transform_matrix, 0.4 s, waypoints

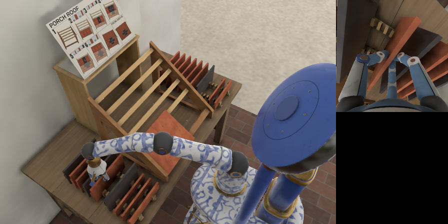R 617 303 840, 0 -1 -100, 100 -1 0, 6, tips 0 -17 146, 4 5 145, -8 5 144. Base. Camera -37 680 2173, 35 -53 -78, -85 -53 -1
matrix: 0.011 1.000 -0.004 0.617 1.000 -0.011 -0.006 0.303 -0.006 -0.004 -1.000 0.840; gripper: 0.006; thumb: 0.000 -0.017 0.146; index: 0.004 0.005 0.145; middle: -0.008 0.005 0.144
base: 0.000 0.000 0.000

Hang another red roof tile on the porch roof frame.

matrix: 0.011 1.000 -0.004 0.617 1.000 -0.011 -0.006 0.302 -0.006 -0.004 -1.000 0.841; gripper: 0.031; thumb: 0.000 0.013 0.127; index: -0.027 -0.016 0.113; middle: 0.022 -0.013 0.116
base: 0.000 0.000 0.001
